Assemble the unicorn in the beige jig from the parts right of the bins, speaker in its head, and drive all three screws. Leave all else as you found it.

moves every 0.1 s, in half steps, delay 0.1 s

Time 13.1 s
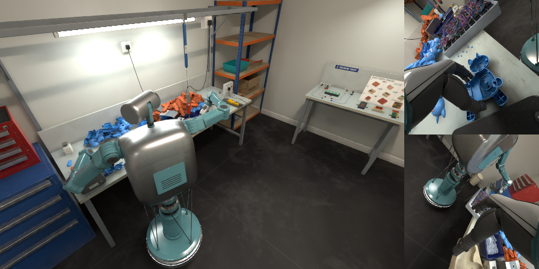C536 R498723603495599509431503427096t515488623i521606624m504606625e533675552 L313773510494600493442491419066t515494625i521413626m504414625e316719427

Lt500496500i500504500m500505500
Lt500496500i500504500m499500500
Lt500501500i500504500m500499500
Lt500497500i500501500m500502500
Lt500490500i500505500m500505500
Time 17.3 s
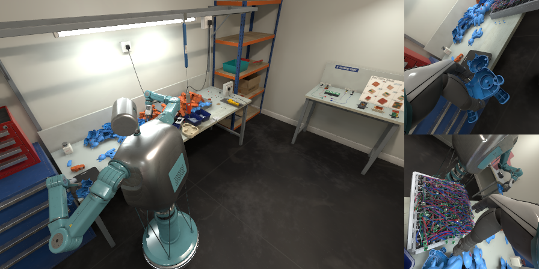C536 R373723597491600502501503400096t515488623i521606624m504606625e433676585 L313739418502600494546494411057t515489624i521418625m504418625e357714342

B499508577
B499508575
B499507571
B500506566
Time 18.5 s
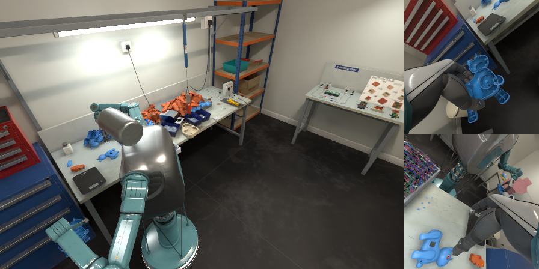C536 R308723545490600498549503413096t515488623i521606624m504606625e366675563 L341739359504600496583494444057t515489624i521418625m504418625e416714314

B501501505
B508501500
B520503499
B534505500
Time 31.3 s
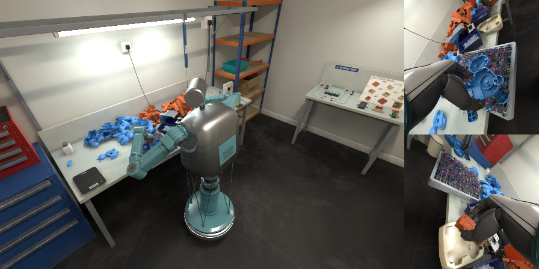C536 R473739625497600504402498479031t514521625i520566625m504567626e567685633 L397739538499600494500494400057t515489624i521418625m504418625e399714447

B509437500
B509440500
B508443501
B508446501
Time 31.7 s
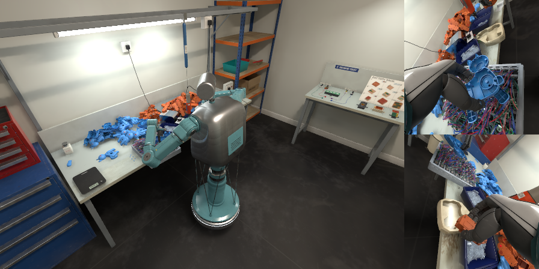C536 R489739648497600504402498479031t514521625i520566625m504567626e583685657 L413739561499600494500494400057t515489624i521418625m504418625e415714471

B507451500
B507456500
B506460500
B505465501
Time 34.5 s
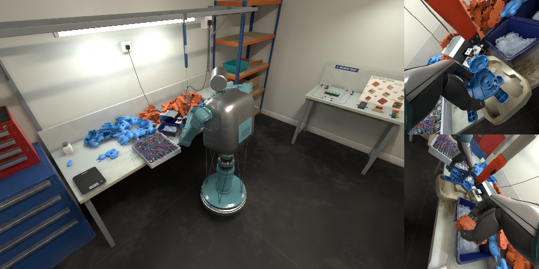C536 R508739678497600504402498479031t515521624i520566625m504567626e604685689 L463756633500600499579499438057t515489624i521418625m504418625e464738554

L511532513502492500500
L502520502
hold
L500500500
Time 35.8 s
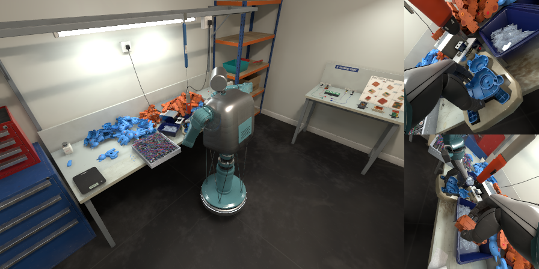C536 R509739678497600504402498479031t515521624i520566625m504567626e604685689 L464768635500600500581500441057t515489624i521418625m504418625e468740552

L500504500502500500500
hold
hold
L500500500t501487499i500508500m500506499
L500498500t500496500i500503500m500502500
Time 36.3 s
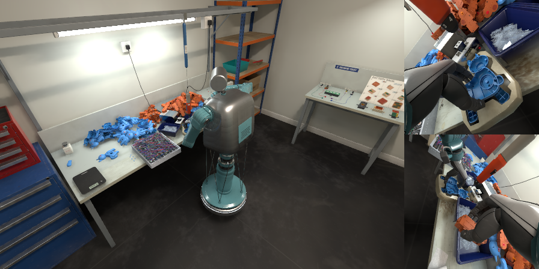C536 R509739678497600504402498479031t515521624i520566625m504567626e604685689 L464769635500600501581501441057t515489624i521418625m504418625e468741551

Lt500501500i500499500m500499500
Lt500501500i500499500
Lt500501500i500498500m500498500
R498500496500502500500 L498496500t500502500i500498500m500497500
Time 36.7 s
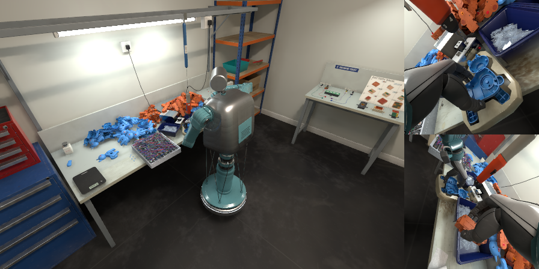C536 R508739678497600504402498479031t515521624i520566625m504567626e604685689 L464768635500600501581500441060t515491624i521416626m504417625e468741551

R484506480500510500500 L494474495500502500500t500504500i500495500m500495500e484494502
R468514461500522500500 L489452487500508500500i500496500
R457520446500530502500 L477452472500520500500t500502500
R452522437498534502500 L464462454500528500500
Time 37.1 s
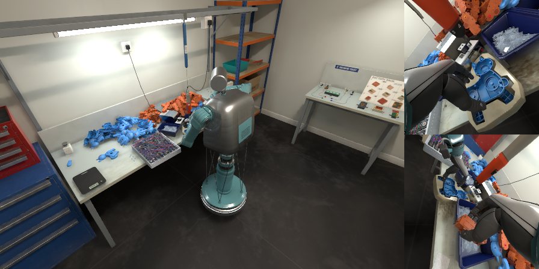C536 R505741674498600504401498487031t515521624i520566625m504567626e601688690 L463763634500600501579501439067t515495624i521412626m504412625e465740551

R448520433498536502500 L457470446500532500500
R446520435500536502500 L455472445498534500500
R448522435500536502500 L455472445498534500500
R448522435500536502500 L457470446500534500500e445464424
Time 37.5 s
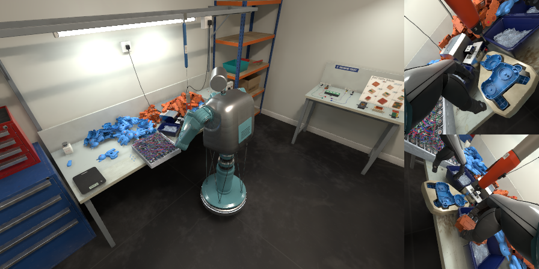C536 R494745660498600504401497512031t515521624i520566625m504567626e584701690 L455756623500600500564500423069t515495624i521411626m504412625e455737539

R448520435500536502500 L457472446500534500500
R448520435500536504500 L455472445500534500500
R450522435500534502500e405548443 L457472446500534500500
R450522435498534502500e406540437 L457470446498534498500
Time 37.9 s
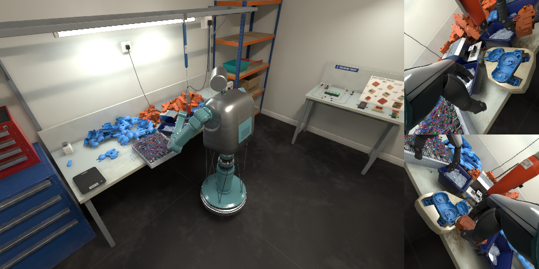C536 R483750646497600504408496538031t515521624i520566625m504567626e563716682 L445750612499600500542501409069t515495624i521411626m504412625e444728522

R448522435498536502500e410538429 L457470446498534498500
R448524439500534502500 L457472446500534500500
R442528460500528502500 L461474448500532500500
R441532486500522502500 L464476452500528498500
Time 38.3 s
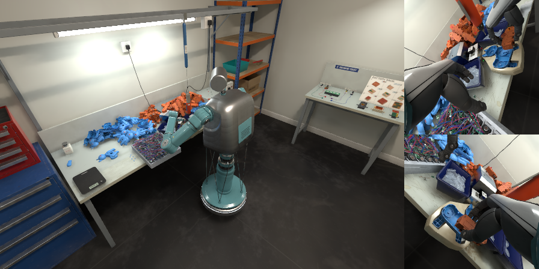C536 R472755632497600504421495561031t515521624i520566625m504567626e544724667 L436743600499600500517500402069t515495624i521411626m504412625e438716507

R453528508500512502500 L473482467500522498500
R470518515 L484488480500514500500
R487508513 L493494491
hold
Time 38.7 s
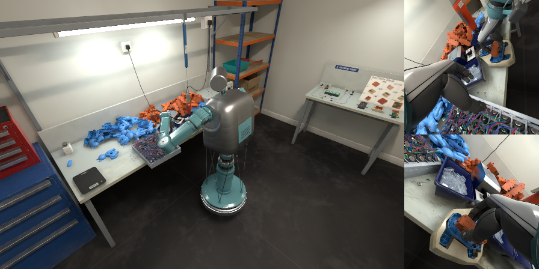C536 R462761632497600504427495569031t515521624i520566625m504567626e537725660 L430739592500600501500501400069t515495624i521411626m504412625e436707499

R500500502
L500502500
hold
R500500500
R500502500
R498516500
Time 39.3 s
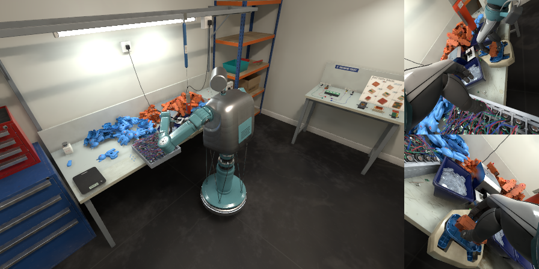C536 R461761633496600504427495568031t515521624i520566625m504567626e538725660 L430739592500600500501500400069t515495624i521411626m504412625e436707499

R498530500502500498500
R498532500
R500526500
R502514500e504498502
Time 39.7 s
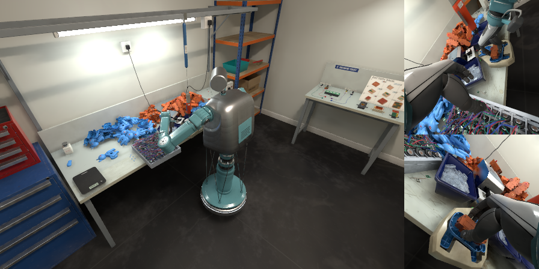C536 R461767633497600505427495568031t515521624i520566625m504567626e539727659 L430739592500600500501500400069t515495624i521411626m504412625e436707499

hold
R500504500
hold
hold
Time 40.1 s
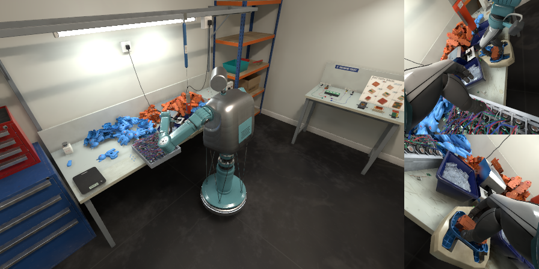C536 R461767633497600505427494568031t515521624i520566625m504567625e538726659 L430739592500600500501500400069t515495624i521411626m504412625e436707499

R500502498t500513498i500493498m501495499
R500500498t500510499i500495499m501496499
R502500500t500507499i500496499m501497499
R504500504t500506499i500497499m500497499
R502500504t500505499m500498499
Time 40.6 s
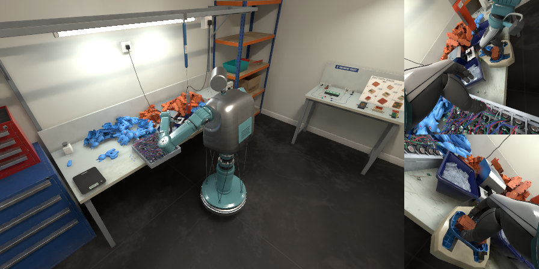C536 R461767633497600505427494568032t515520625i521567625m505567626e538726659 L430739592500600500501500400069t515495624i521411626m504412625e436707499

R496500502t500504499i500498499
R494500499i500498500
R494500495t500504500
R497500494t500503500i500499500
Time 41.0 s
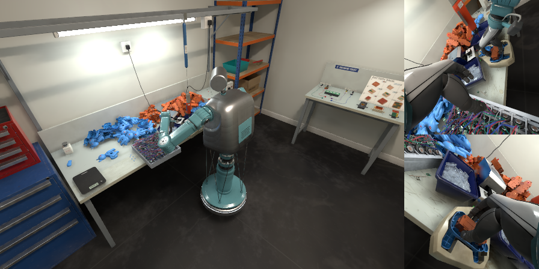C536 R461767633497600505427495568032t514520624i521567625m505567626e538726659 L430739592500600500501500400069t515495624i521411626m504412625e436707499

R501500494
R505502494
R506502497
R506502501
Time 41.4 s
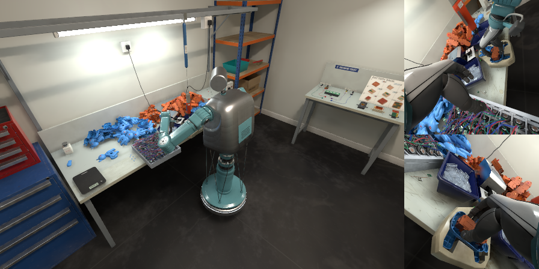C536 R461767632497600505427495568032t514520624i521568626m505568626e538726659 L430739592500600500501500400069t515495624i521411626m504412625e436707499

R506502503t501502500
R503502506
R499502506
R496500502
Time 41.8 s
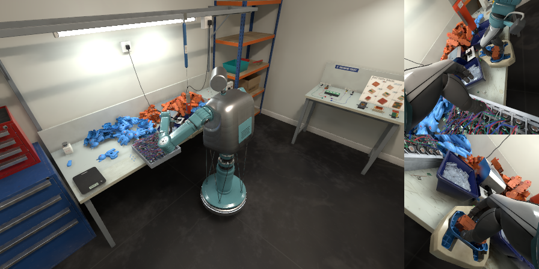C536 R462767633497600505427495568033t515520625i521568626m505568626e539726659 L430739592500600500501500400069t515495624i521411626m504412625e436707498

hold
R496500498m500498500
hold
hold
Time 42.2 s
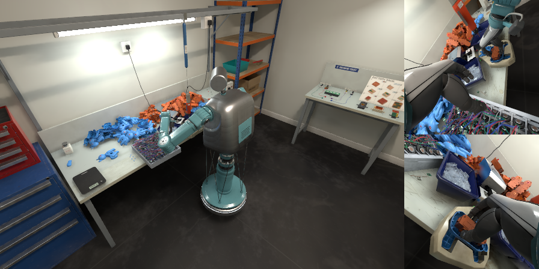C536 R461767632497600505427495568033t515520625i521568626m505567626e538726659 L430739592500600500501500400069t515495624i521411626m504412625e436707499

hold
Rt500501500i500499500m500499500
R500500500t500501500i500501500m500501500
Rt500499500
Rt500498500i500502500m500502500
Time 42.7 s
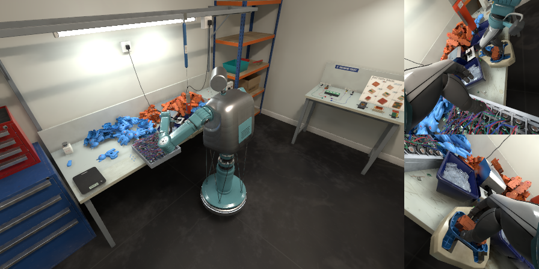C536 R461767632497600505427495568034t515519625i521569626m505568626e538726659 L430739592500600500501500400069t515495624i521411626m504412625e436707499

Rt500497500i500502500m500502500
R500494500t500496500i500503500m500503500
R504470502t500493500i500507500m500508500
R513446507500502500500m500507499
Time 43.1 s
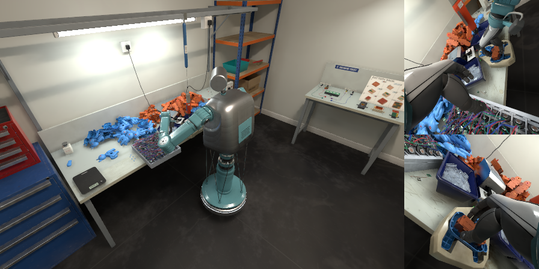C536 R461766632497600505427495568039t515517625i521571626m504571626e538726659 L430739592500600500501500400069t515495624i521411626m504412625e436707499

R544440520500506498500t500499500e515486532
R573444533498508498500t500503500e538490546
R588450547498512500500t500504500e554494549
R589454555500514500500e560494546
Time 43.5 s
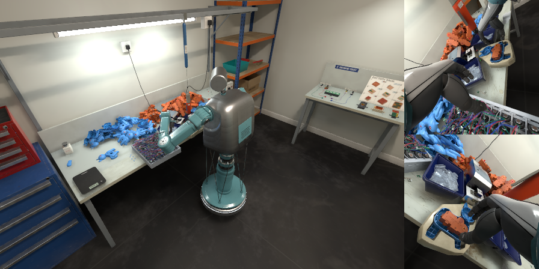C536 R475752639497600504431495572046t515516625i521577626m504577625e545724668 L430739592500600500501500400069t515495624i521411626m504412625e436707499

R584460564500518498500e564488544
R579464574498520498500e568482545
R575470581498522498500e572472549
R570474585498522498500e574466547
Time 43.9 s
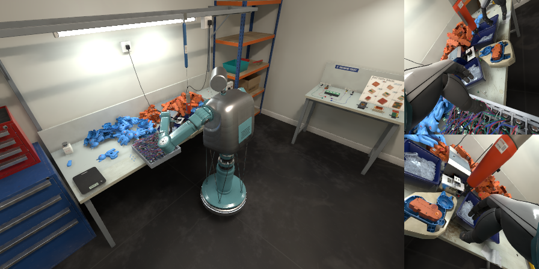C536 R492744654498600504442496581045t515517625i521577626m504577625e560720678 L430739592500600501501501400069t515495624i521411626m504412625e436707498

R568472587498524498500m500499500e579464540
R568472587498524498500e581464532
R566472589498524500500e586460528
R566474589498524500500e586456522
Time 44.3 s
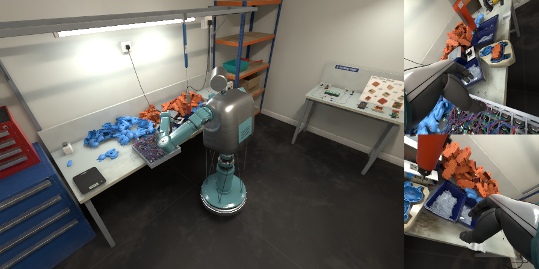C536 R506738673499600502457498590045t515517625i521577626m504576625e578712685 L430739592500600501501501400069t515495624i521411626m504412625e436707498

R568474587500524498500e587450518
R568472587500522498500
R568472587498522500500
R566474587498524500500
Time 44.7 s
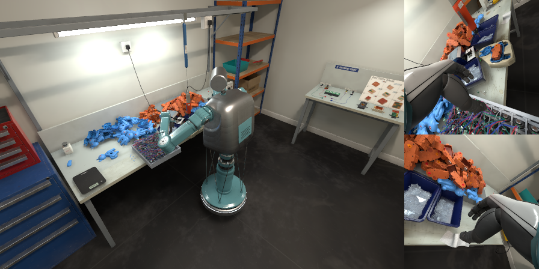C536 R519733689500600501471499596045t515517625i521577626m504576625e592703688 L430739592500600501501501400069t515495624i521411626m504412625e436707498

R564474584500522500500
R559476578500520500500
R545480558500516500500
R529488537500510498500
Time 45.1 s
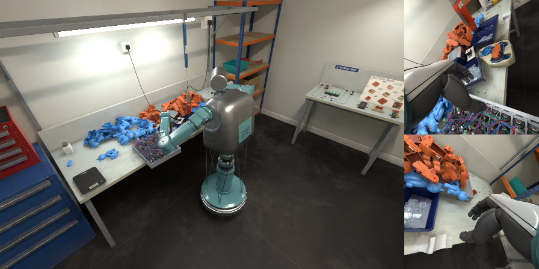C536 R533728707500600500487500599045t515517625i521577626m504576625e610688686 L430739592500600500501500400069t515495624i521411626m504412625e436707498

R514494517
R504498504500502500500
R500500500
hold
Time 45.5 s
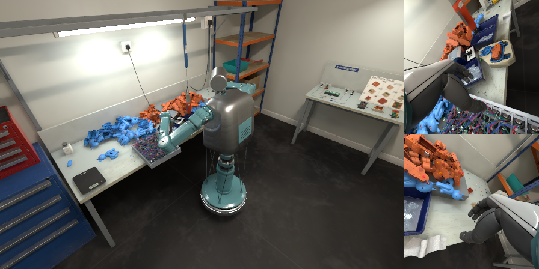C536 R535727710500600500490500599045t515517625i521577626m504576625e611687686 L430739592500600500501500400069t515495624i521411626m504412625e436707499

hold
B499498500
B498491500
B496482500
B493472500
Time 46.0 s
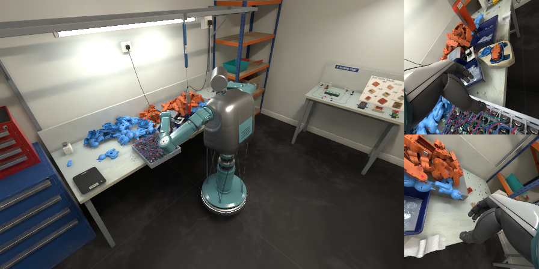C536 R537727711500600500490500599045t515517625i521577626m504576625e612687687 L432739593500600501501501400069t515495624i521411626m504412625e437707499

B491463500
B490455501
B488448501
B486443500
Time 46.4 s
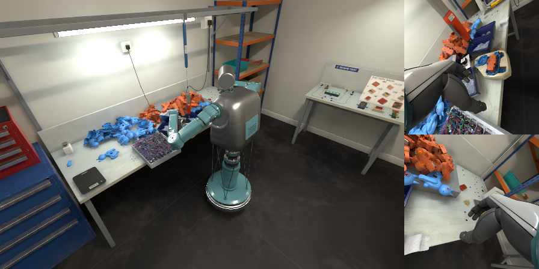C536 R551727721500600500489500599045t515517625i521577626m504576625e625687696 L446739604500600501501501400069t515495624i521411626m504412625e450707508

B485439500
B485436501
B485435501
B485436500
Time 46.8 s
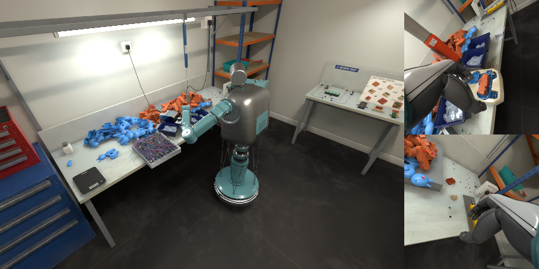C536 R575727737500600500489500599045t515517625i521577626m504576625e648687712 L470739619500600500501500400069t515495624i521411626m504412625e473707524

B485437500
B486440501
B487445501
B488451500
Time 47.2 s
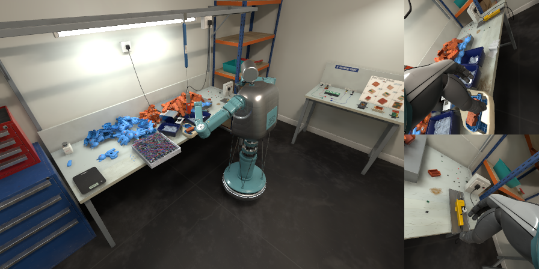C536 R600727755500600500489500599045t515517625i521577626m504576625e676687732 L495739637500600500501500400069t515495624i521411626m504412625e502707543

L498500498 B490458500
B492466500
B494474500
B496484500
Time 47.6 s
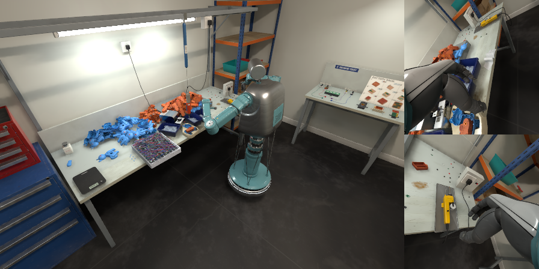C536 R613727764500600500489500599045t515517625i521577626m504576625e687687739 L508739646500600500501500400069t515495624i521411626m504412625e513707551

B499493500
B502497496
B506496489
B511492480
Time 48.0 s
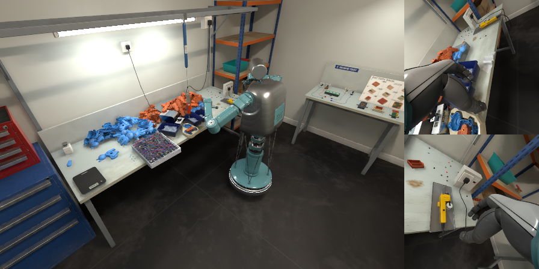C536 R616727766500600500490500599045t515517625i521577626m504576625e692687742 L510739649500600501500501400069t515495624i521411626m504412625e516707555

B515487471
B519482462
B523478454
B527475447
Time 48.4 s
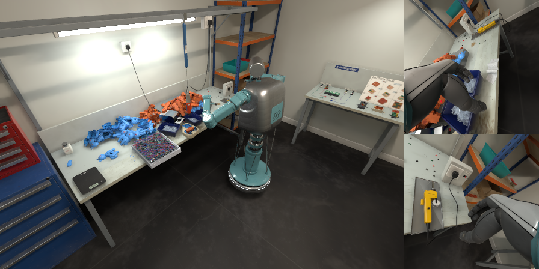C536 R632727778500600500502500600045t515517625i521577626m504576625e705687745 L513739674500600501488501401069t515495624i521411626m504412625e508707581

B530473441
B532470436
B534468431
B536466426
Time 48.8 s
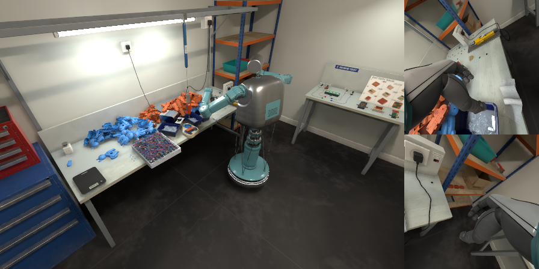C536 R662727793500600500521500598045t515517625i521577626m504576625e727687747 L525739715500600500469500405069t515495624i521411626m504412625e502707624

B538464423
B539463421
B540462420
B540462419
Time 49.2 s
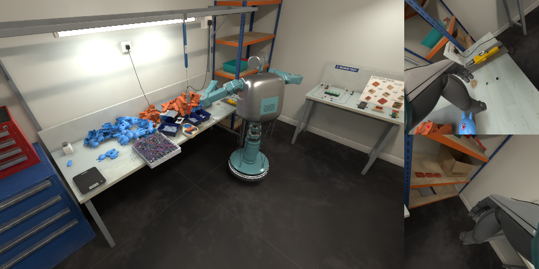C536 R697727803500600500541500591045t515517625i521577626m504576625e747687745 L547739756500600500450500413069t515495624i521411626m504412625e503707665

B539463420
B538464422
B536465426
B535467429
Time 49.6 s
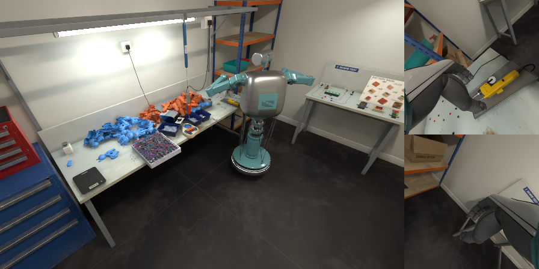C536 R743727805500600500564500577045t515517625i521577626m504576625e779687733 L586739799500600500428500430069t515495624i521411626m504412625e523707730

B533469434
B531472439
B527475445
B524478452
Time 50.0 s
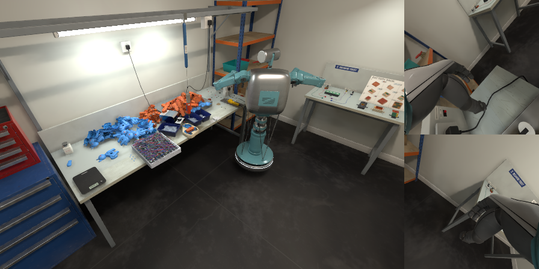C536 R776727798500600500578500563045t515517625i521577626m504576625e797687721 L620739823500600500416500445069t515495624i521411626m504412625e545707767

B520482460
B516486468
B512490476
B508493485
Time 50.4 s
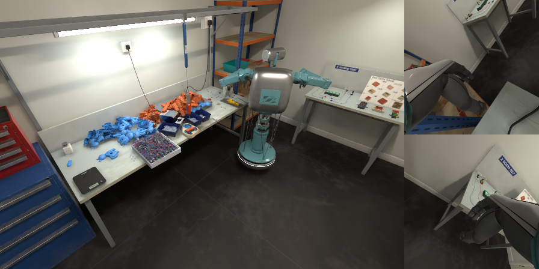C536 R792727792500600500584500555045t515517625i521577626m504576625e806687713 L640739833500600500411500454069t515495624i521411626m504412625e559707785

hold
hold
hold
hold
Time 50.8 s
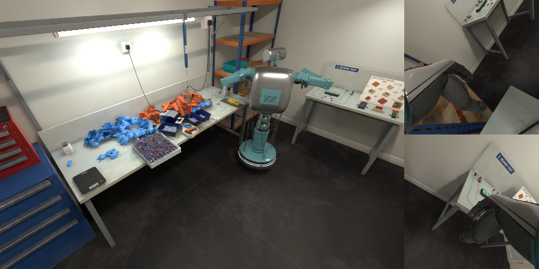C536 R794727791500600500584500554045t515517625i521577626m504576625e807687713 L642739833500600500411500455069t515495624i521411626m504412625e561707786

hold
hold
hold
hold
R500504500 L500498500
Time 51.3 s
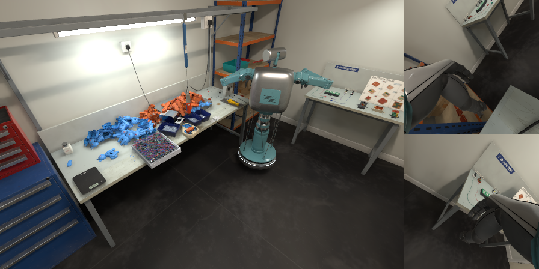C536 R794727791500600500584500554045t515517625i521577626m504576625e807687713 L642739833500600500411500455069t515495624i521411626m504412625e561707786

R500510500e500514502 Le500504504
R500518500e500526502 Le499510508
R500524502e500530502 Le499516510
R500528502e502532502 Le499518512
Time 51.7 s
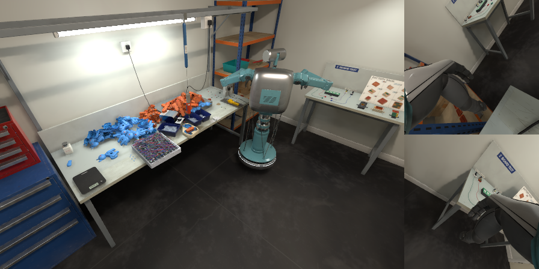C536 R794730791500600500584500554045t515517625i521577626m504576625e807690713 L642739833500600500411500455069t515495624i521411626m504412625e561708787

R500532500e502534502 L500498500e498520516
R500536500e504536502 Le498522518
R502538500e504536502 L500498500e498524518
R502542500e504536502 Le498526520
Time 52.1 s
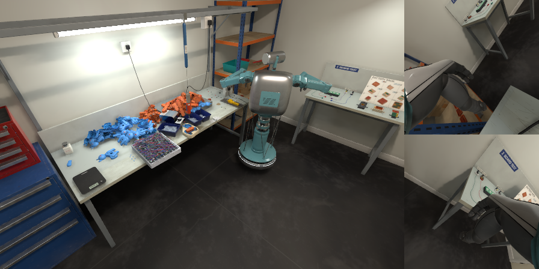C536 R794737791500600500584500554045t515517625i521577626m504576625e807697713 L642739833500600501411500455069t515495624i521411626m504412625e560712790

R500542500e504536502 Le500526522
R498540500e506534503 Le502528522
R500538500e506530503 Le502526520
R500536500e504524502 Le502524520
